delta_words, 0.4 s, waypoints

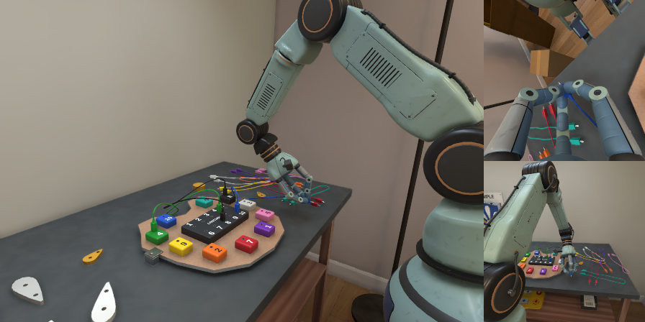R 193 318 755, 63 75 -21, -71 66 24, 2, tips 0 -7 143, 10 1 144, -10 2 144. Base. Camera 1143, 1 27 96, 100 -3 0

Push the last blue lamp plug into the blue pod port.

R left 143 up 72 away 26 tipaway 16 cw 13 tipleft 17 open 23t500517489i466489472m534489473 B500500500
